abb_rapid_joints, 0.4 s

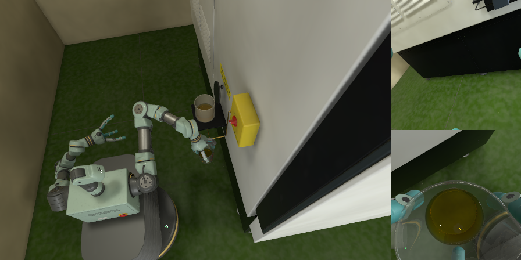R joints 110 1 69 129 42 86 -100, 170 -540 779, -17 -31 -94, -52 83 -18, 85, tips 0 -48 146, 38 25 147, -49 32 147. L joints 48 24 -35 140 74 -81 136, 431 -43 786, 45 -87 -22, -89 -46 1, 142, tips 0 82 147, 71 -41 147, -71 -41 147. Torso joints 16. Camera -369 -455 1937, 52 -4 -86, -17 -98 -6
T_ROB_R: MoveAbsJ [110.1,0.7,69.1,129.0,42.2,86.3,-100.2], vmax, fine, tool0;
T_ROB_R: g_MoveTo 85.0;
T_ROB_R: Set_thumb [0.0,-47.6,145.9];
T_ROB_R: Set_index [38.4,24.8,146.5];
T_ROB_R: Set_middle [-48.7,32.0,146.7];
T_ROB_L: MoveAbsJ [47.9,23.5,-35.4,140.3,74.1,-81.1,136.0], vmax, fine, tool0;
T_ROB_L: g_MoveTo 142.1;
T_ROB_L: Set_thumb [0.0,82.0,146.6];
T_ROB_L: Set_index [71.1,-41.1,146.5];
T_ROB_L: Set_middle [-71.1,-41.0,146.5];
Set_torso [15.7];

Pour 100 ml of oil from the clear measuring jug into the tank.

T_ROB_R: MoveAbsJ [120.0,-6.7,63.0,109.7,21.9,100.9,-87.0], vmax, fine, tool0;
T_ROB_R: g_MoveTo 70.5;
T_ROB_R: Set_thumb [0.0,-29.4,142.8];
T_ROB_R: Set_index [4.6,7.6,134.6];
T_ROB_R: Set_middle [-12.6,14.0,138.8];
T_ROB_L: MoveAbsJ [47.8,23.6,-35.4,140.3,74.1,-81.1,135.9], vmax, fine, tool0;
